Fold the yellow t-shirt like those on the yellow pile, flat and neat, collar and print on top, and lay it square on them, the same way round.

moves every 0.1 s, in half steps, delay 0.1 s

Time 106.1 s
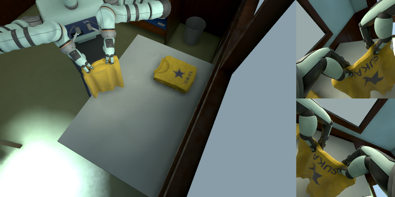C565 R434661368524597511553496415001t516529604i518542606m502542603e340618362 L454661377477597487465504594002t510473604i519459605m502457604e519635441

L498496502
hold
hold
hold
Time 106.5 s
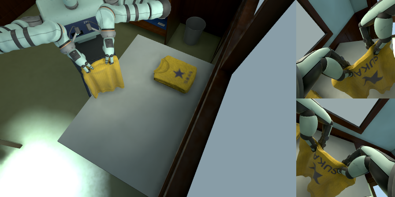C565 R434661368524597511553496415001t516529604i518542606m502542603e339618362 L454661378477597487465504594002t510473604i519459605m502457604e519635441

R500496502 L500496504
hold
hold
hold
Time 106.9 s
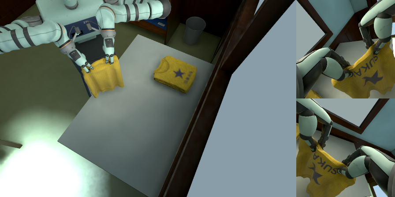C565 R435661368524597511553496415001t516529604i518542606m502542603e340618362 L454661378477597487465504594002t510473604i519459605m502457604e519635441

hold
B500500505
B501501516
R500496504 B503502530
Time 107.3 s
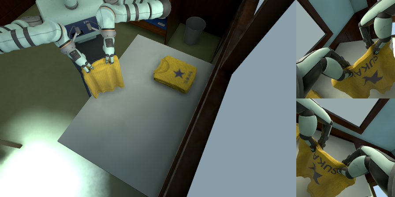C565 R435661368524597511554496416001t516529604i518542606m502542603e340618361 L454661378478597487465504593002t510473604i519459605m502457604e520635442

B504502542
B504502553
B505503562
B506504568
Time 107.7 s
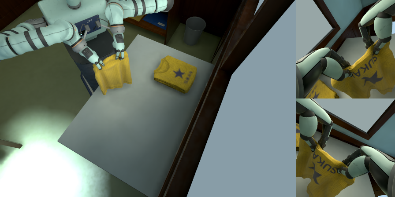C565 R450661374522597514564496423001t516529604i518542606m502542603e357618355 L468661385479597485453504588002t509472604i519459605m502457604e525635457

B506504573
Lm502514492 B506504575
B506504573
Li494529480 B505504570
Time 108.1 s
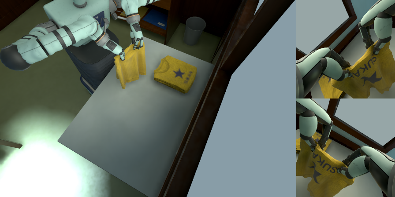C565 R474661388519597518579496438001t516529604i518542606m502541603e387618349 L489661403483597480435504576002t508472604i518459605m503456605e529635485

B505503564
B504502555
Lt511457473 B503502544
B503502533
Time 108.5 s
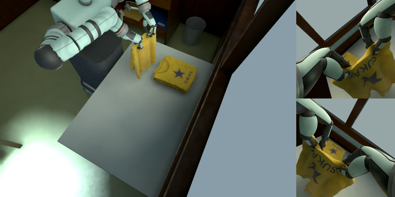C565 R493661405515597521589496455001t517529604i518543606m502541603e414618350 L504661422487597477422504562002t508472604i519460605m505455605e527635511

B502501520
Ri494468479
hold
hold
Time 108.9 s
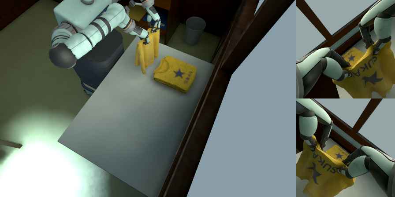C565 R498661411513597522592496461001t517529604i518543606m502541602e424618351 L509661430489597476418504557002t507472604i518460605m505455605e526635519

Rt503542473
hold
hold
hold
